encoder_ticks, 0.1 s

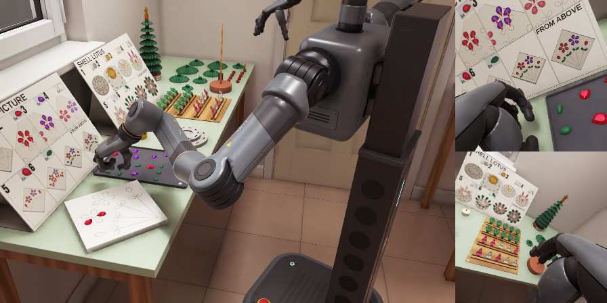R joints 69 131 -55 130 -71 56 -155, 418 -299 1096, 0 1 -100, 100 0 0, 96, tips 17 -13 122, 29 106 123, 6 107 125, -18 107 121. L joints 8 57 -25 112 20 -76 79, 557 372 806, 5 -6 -100, -77 -63 0, 10, tips 17 -28 107, 26 -65 109, 6 -44 75, -13 -40 67. Torso joints 601. Camera -252 1021 1455, 46 -73 -50, -83 -55 3
2831,3542,1422,3523,1236,2687,279,96,17,-13,122,29,106,123,6,107,125,-18,107,121,2140,2700,1768,3321,2270,1180,2950,10,17,-28,107,26,-65,109,6,-44,75,-13,-40,67,601

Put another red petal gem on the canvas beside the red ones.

2831,3542,1421,3522,1237,2686,278,96,17,-13,122,29,106,124,6,107,125,-18,107,121,2230,2624,1687,3269,2226,1142,2974,11,17,-28,107,25,-65,109,6,-44,74,-13,-40,67,601
